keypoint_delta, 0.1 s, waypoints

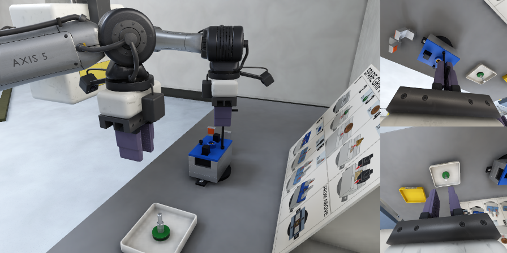R -90 206 387, 0 100 0, 40 0 92, 22. L 72 241 586, 0 100 0, -6 0 -100, 5. Base. Camera 390, -1 40 92, 100 2 0

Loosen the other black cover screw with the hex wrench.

R501500500498501502498501502 L500506500500500505500500495 B500500500
